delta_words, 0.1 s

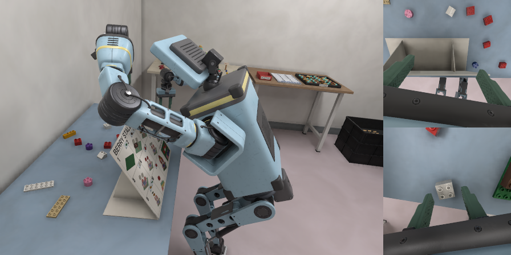R -110 632 1428, -1 100 0, -92 -1 -38, 49. L -245 349 893, 0 100 0, 25 0 97, 110. Base. Camera 681, 5 47 88, 100 -9 0

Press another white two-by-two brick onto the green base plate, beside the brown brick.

R right 3 down 16 away 2 ccw 1 L right 0 B500500500
